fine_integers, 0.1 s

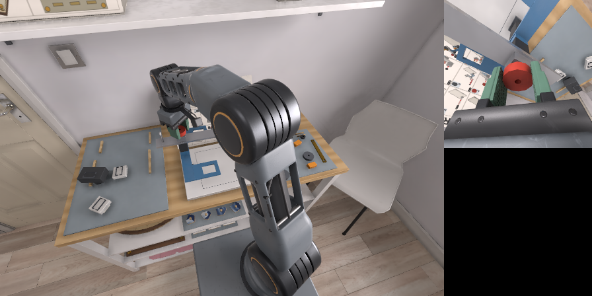R 502 168 280, 0 0 -100, -71 70 0, 38. Base. Head -15 50. Camera 14 147 737, 62 -17 -77, -26 -97 0
50189,16848,27972,12059,-28973,-41,3811,0,0,0,-2608,8715

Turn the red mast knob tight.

50199,16871,27971,9321,-29841,-19,2917,-1,0,-3,-2595,8715
